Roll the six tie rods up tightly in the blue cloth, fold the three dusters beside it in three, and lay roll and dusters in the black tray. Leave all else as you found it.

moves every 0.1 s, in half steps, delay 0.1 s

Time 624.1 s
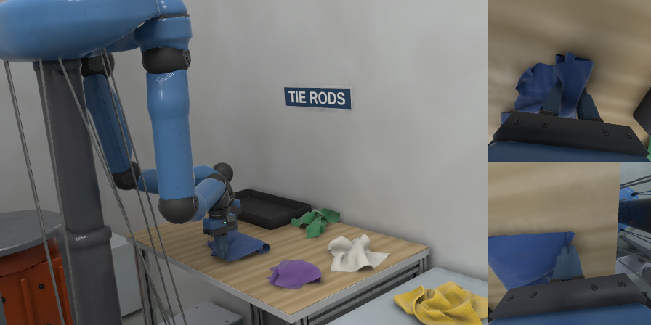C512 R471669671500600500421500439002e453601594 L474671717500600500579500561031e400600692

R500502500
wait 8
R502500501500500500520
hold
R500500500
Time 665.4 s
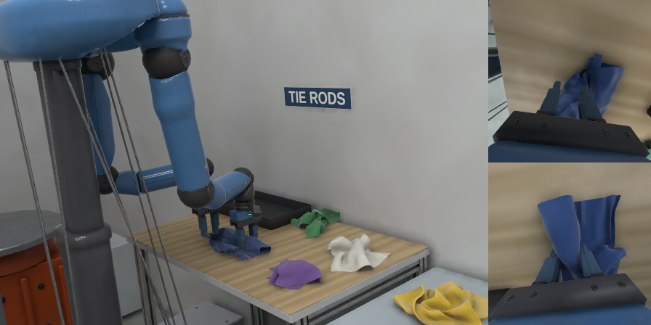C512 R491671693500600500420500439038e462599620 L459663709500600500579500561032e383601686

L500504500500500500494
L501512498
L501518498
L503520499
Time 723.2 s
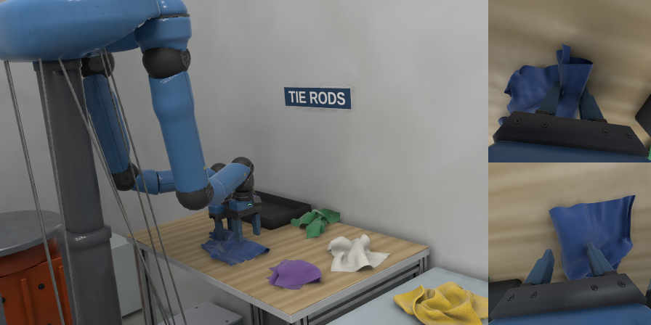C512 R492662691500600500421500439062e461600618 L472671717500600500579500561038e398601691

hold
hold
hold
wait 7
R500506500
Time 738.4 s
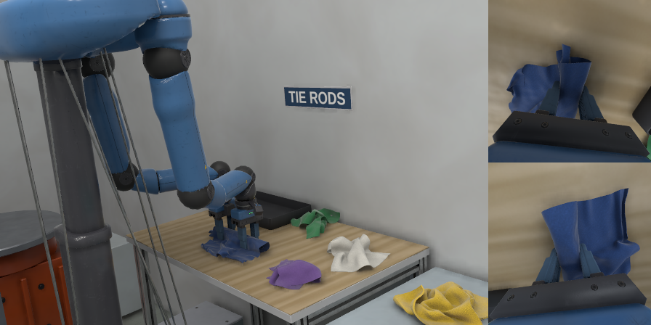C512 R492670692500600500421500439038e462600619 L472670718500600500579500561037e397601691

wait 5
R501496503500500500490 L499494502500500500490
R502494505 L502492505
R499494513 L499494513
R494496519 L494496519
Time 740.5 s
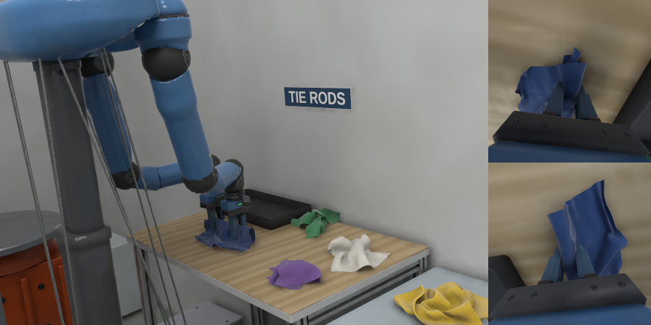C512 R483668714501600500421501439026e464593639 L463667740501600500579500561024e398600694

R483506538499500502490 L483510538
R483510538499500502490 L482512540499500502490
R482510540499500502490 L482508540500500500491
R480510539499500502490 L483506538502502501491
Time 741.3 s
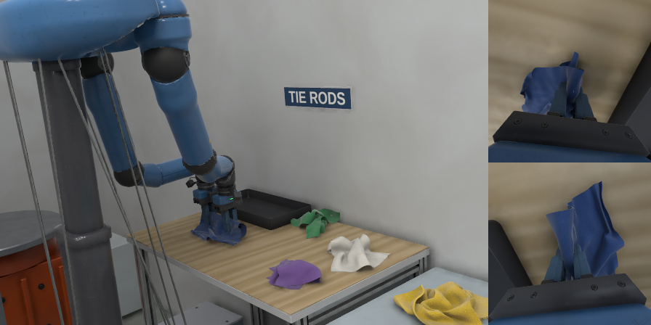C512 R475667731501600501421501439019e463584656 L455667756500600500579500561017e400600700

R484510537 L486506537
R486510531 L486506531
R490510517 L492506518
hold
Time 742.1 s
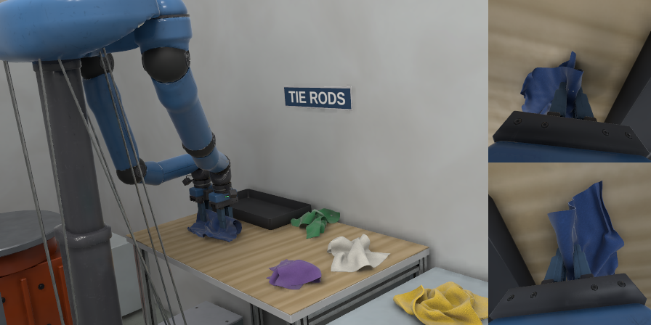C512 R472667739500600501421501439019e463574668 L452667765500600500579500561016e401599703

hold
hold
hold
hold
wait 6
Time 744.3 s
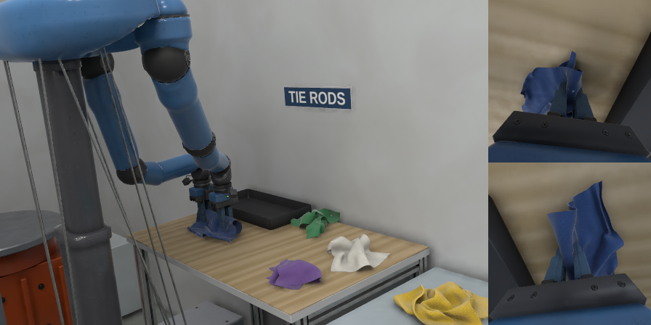C512 R472667739500600500421500439019e463574668 L451667765500600500579500561016e401599703

R501500498
L500496500
R501498498 L500494500500500500500
R501496498 L500494500
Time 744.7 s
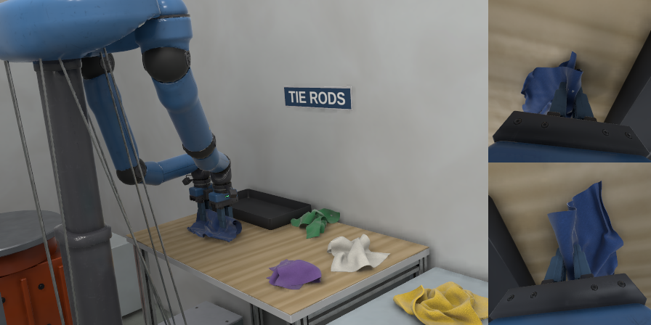C512 R471667739500600500421500439019e463575667 L451667765500600500579500561016e401599703

hold
L500496500
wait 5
R499500497
hold
hold
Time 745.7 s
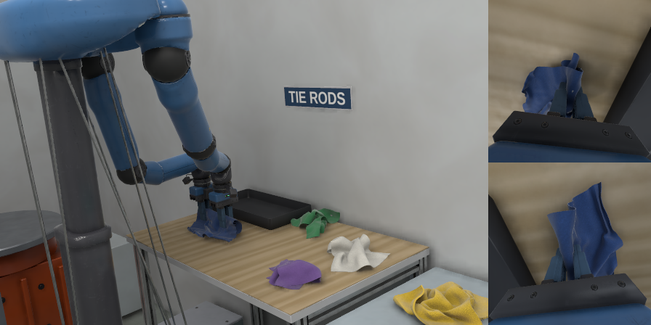C512 R472667739500600501421500439019e463576666 L452666765500600500580500561016e401599703

hold
hold
hold
hold
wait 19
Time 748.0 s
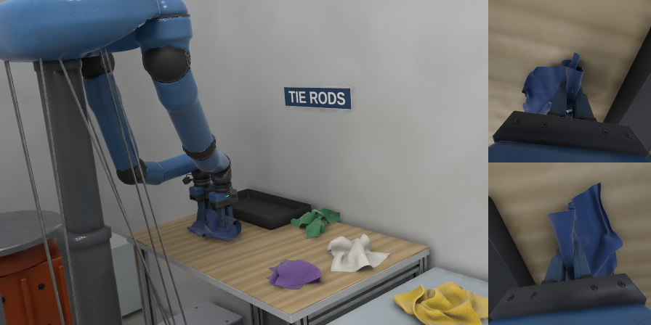C512 R472667739500600500421500439019e463576666 L451666765500600500580500561016e401599703

R501498498498500499500
hold
hold
R498498499
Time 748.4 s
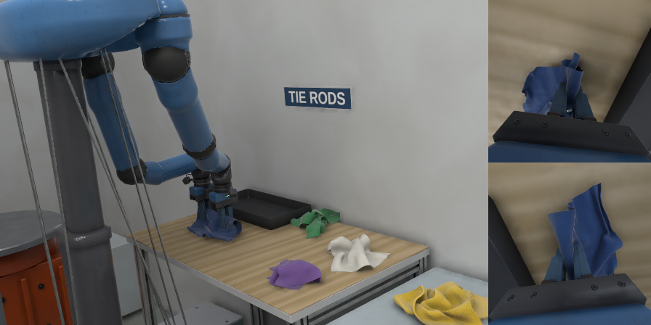C512 R472667739500600500421500439019e463575666 L452666765500600500580500561016e401599703

hold
hold
L501498498500498500500
hold
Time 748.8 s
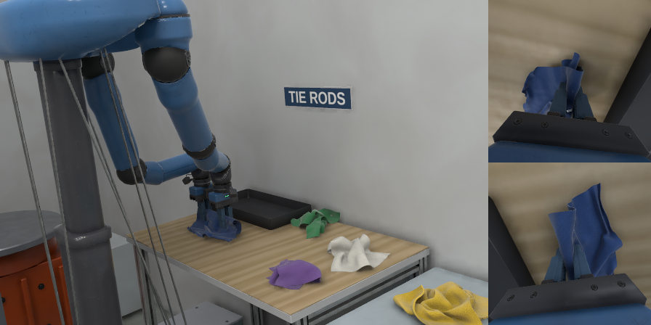C512 R471667739500600500421500439019e463575666 L451667765500600500579500561016e401599703

hold
hold
hold
hold
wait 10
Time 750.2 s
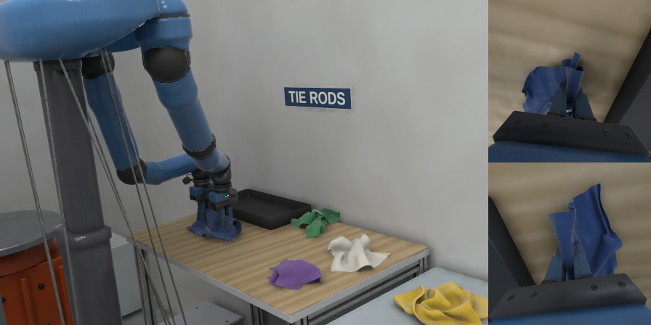C512 R472667739500600500421500439019e463575666 L452667765500600500579500561016e401599703

hold
hold
hold
hold
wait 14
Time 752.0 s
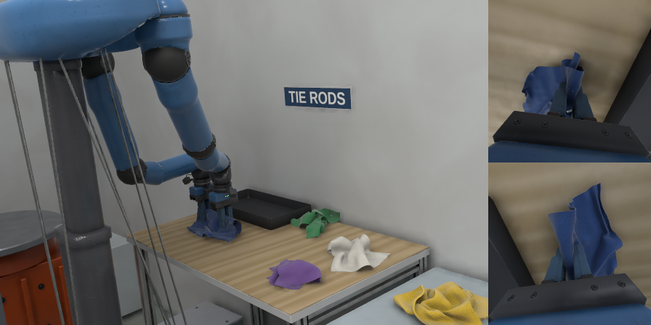C512 R472667739500600500421500439019e463575666 L452667765500600500579500561016e401599703

hold
hold
hold
hold
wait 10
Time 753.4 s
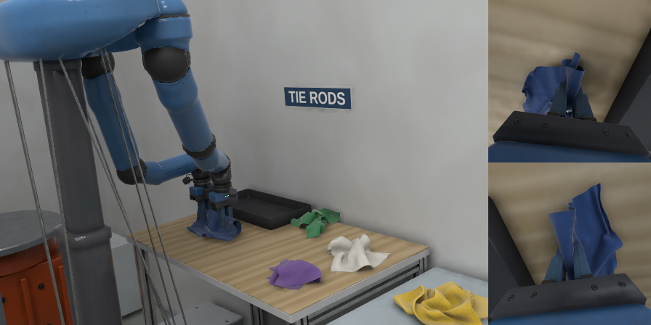C512 R472667739500600500421500439019e463575666 L452667765500600500579500561016e401599703

hold
hold
hold
hold
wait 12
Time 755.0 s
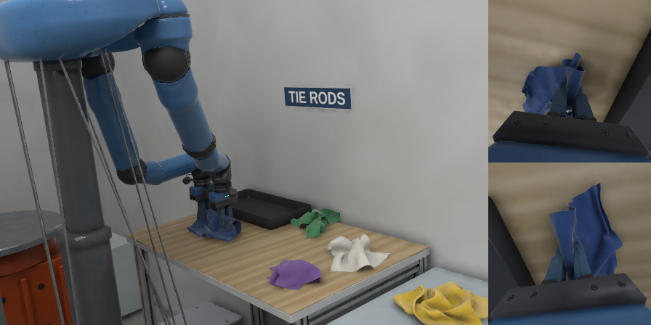C512 R472667739500600500421500439019e463575666 L452667765500600500579500561016e401599703

hold
R502488501 L502486501
R504476502 L504476502
R505472502 L505472502
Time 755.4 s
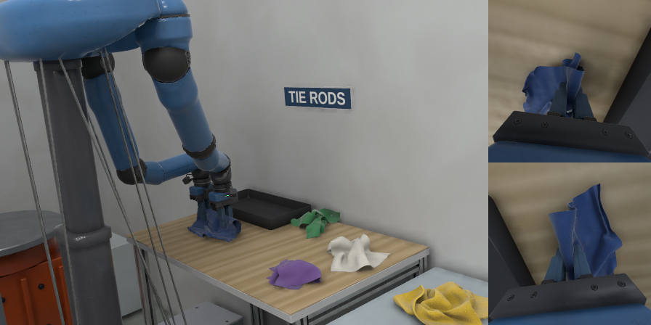C512 R472666739500600500421500439019e463575666 L452666765500600500579500561016e401599703

R505472502 L506472505
R505472504 L506472505
R506472505 L506472505
R508470506 L508470506
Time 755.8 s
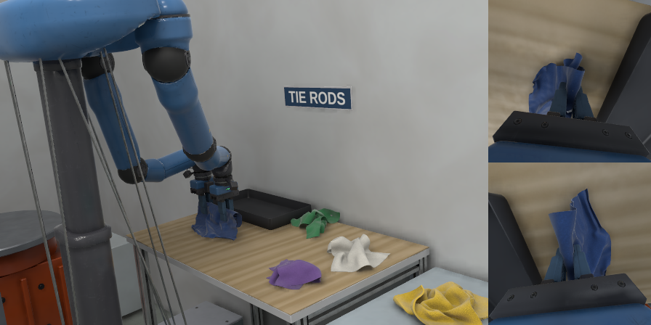C512 R473660740500600500421500439019e463577664 L453660766500600500579500561016e402599704

R510468507 L510468507
R513466510 L513466510
R515466511 L515464511
R515464511 L517464512
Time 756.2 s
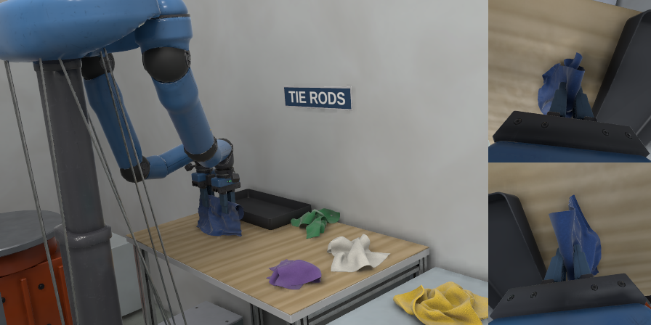C512 R475653742500600500421500439019e464577665 L455653768500600500579500561016e404598706

R515464511 L517464512
R515464511 L517464512
R515466511 L515464511
R513470510 L513468510
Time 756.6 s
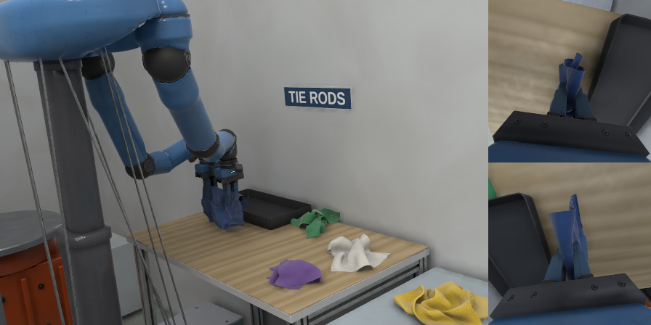C512 R479646744500600500421500439019e466575667 L459646770500600500579500561016e407596710

R510476507 L510476507
R505486502 L505486502
L502494501
hold
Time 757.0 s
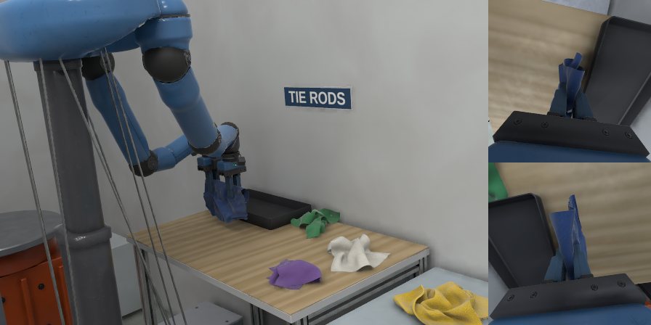C512 R481641746500600500421500439019e467573668 L461641772500600500579500561016e410595712

hold
hold
hold
hold
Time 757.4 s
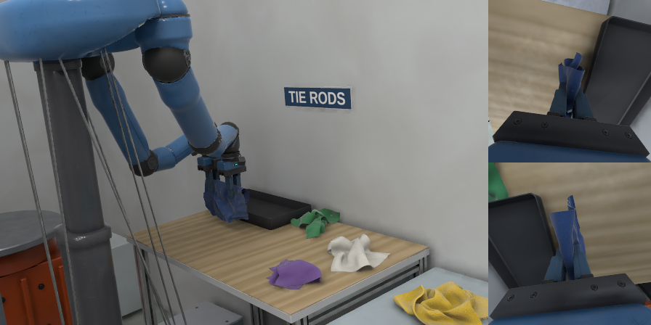C512 R481641746500600500421500439019e467573668 L461641772500600500579500561016e410595712

hold
hold
hold
hold
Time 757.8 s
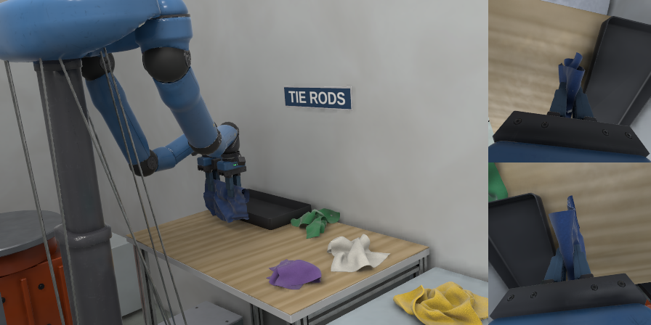C512 R481641746500600500421500439019e467573668 L461641772500600500579500561016e410595712

hold
R492506494 L492504494
R484514486 L484514486
R479518482 L479518482
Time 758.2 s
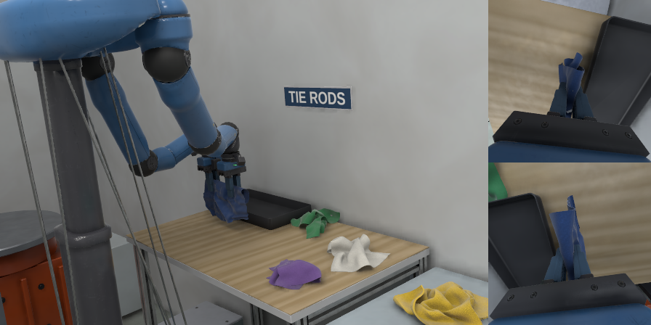C512 R481641746500600500421500439019e467573668 L461641772500600500579500561016e409596712

R478518481 L479516484
R477516483 L477516483
R476518481 L478516481
R478518481 L478516481
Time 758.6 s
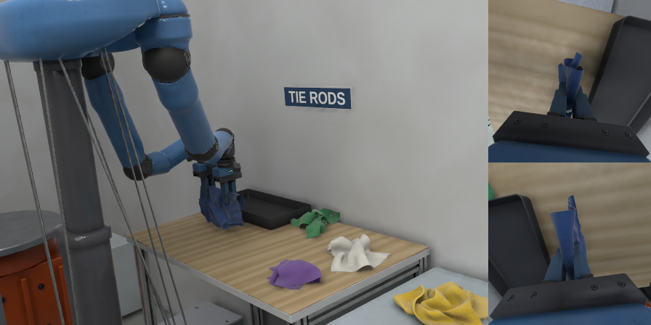C512 R476646742500600500421500439019e464577664 L456646768500600500579500561016e405598707

R478516481 L478516481
R475516482 L477516483
R476516481 L476516481
R476514481 L476514481
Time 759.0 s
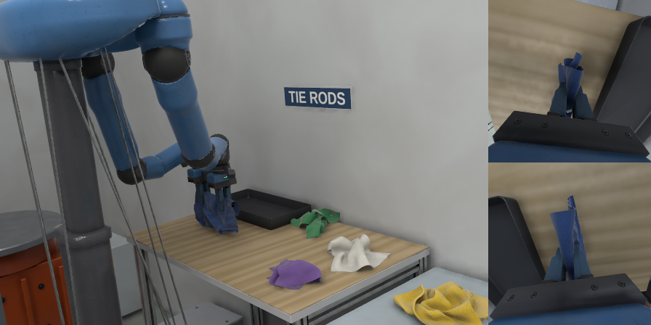C512 R471650738500600500421500439019e462581660 L451650764500600500579500561016e401599703

R476516481 L476514481
R476516481 L478514481
R476516481 L478516481
R475514482 L476514481
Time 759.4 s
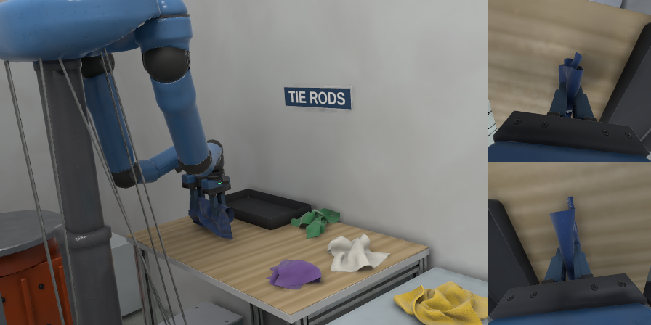C512 R466654734500600500421500439019e459585655 L446654760500600500579500561016e396600697

R475514482 L475514482
R476514481 L478514481
R476516481 L478514481
R476516481 L476514481
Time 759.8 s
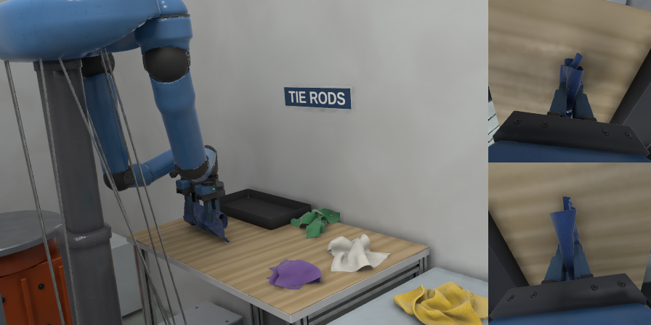C512 R461658730500600500421500439019e457587651 L441657756500600500579500561016e392601692

R476516481 L476514481
R476516481 L478514481
R478514481 L478514481
R479514484 L479514484
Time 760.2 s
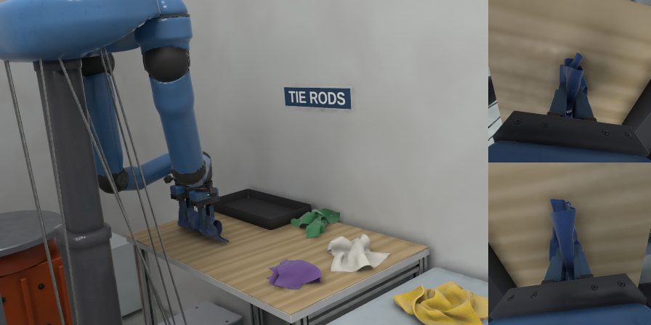C512 R455661726500600500421500439019e455590647 L435661752500600500579500561016e388601687

R481512485 L481512485
R484508486 L486508487
R487506490 L487506490
R486506492 L488506492
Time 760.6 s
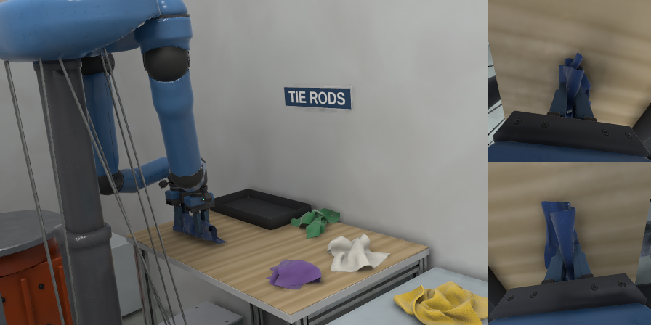C512 R451664723500600500421500439019e454591644 L431664748500600500579500561016e385601683

R489506491 L489506491
R494502495
R496500498
L500498500
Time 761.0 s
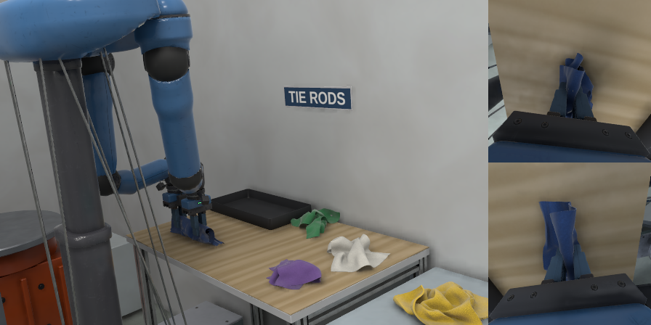C512 R449666721500600500421500439019e453592643 L429666747500600500579500561016e384601681

hold
hold
hold
hold
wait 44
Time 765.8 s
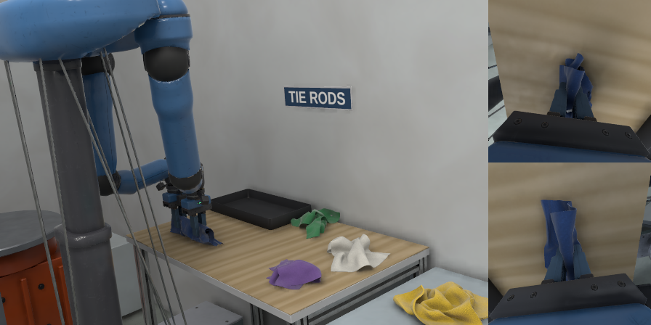C512 R449666721500600500421500439019e453592643 L429666747500600500579500561016e384601681

hold
R499500497 L499500497
R497502497 L497502497
R495504496 L497502497
R497504497 L497502497
R500502500 L500502500
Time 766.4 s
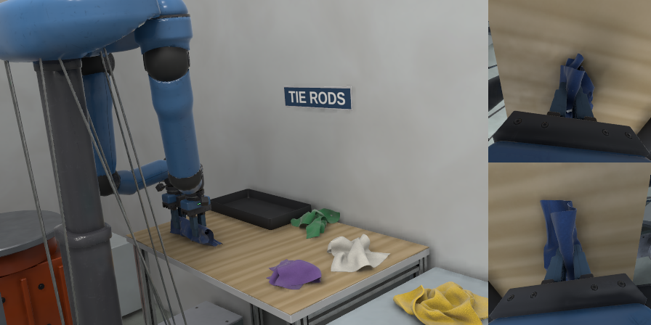C512 R448667721500600500421500439019e453592642 L428666746500600500579500561016e384601681

R503500503 L503500503
R505502504 L505500504
R505502504500500500510 L507502503500500500510
R505502502 L505500502500500500504
